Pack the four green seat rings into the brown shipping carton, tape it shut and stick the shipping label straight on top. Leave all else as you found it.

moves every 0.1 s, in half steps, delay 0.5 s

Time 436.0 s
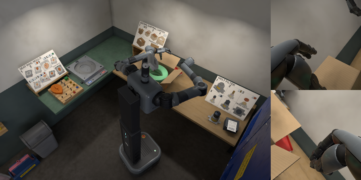C549 R625836617505599515535484593000t517540623i524552624m506551624r487552621e621785497 L577837664551585513418553479096t517513622i529394623m506393625r482393621e454827615

Ri500498500 B462500500
Rt500503499 B478500500
Ri500498499
hold
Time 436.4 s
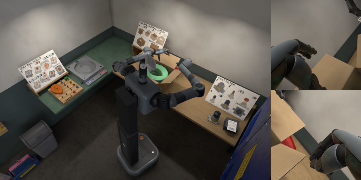C549 R618837613504599514535486593000t517540623i524552624m506551624r487552621e612785491 L570839660551585512418552478096t517513622i529394623m506393625r482393621e445827608

hold
hold
hold
hold
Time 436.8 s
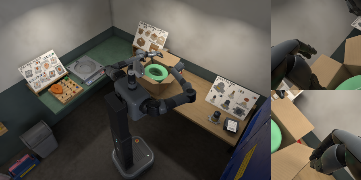C549 R600834600506599515534484592000t517540623i524552625m506550624r487552621e599785482 L552836647552584514418554479096t517513622i529394623m506393625r482393621e431827599

hold
hold
hold
hold
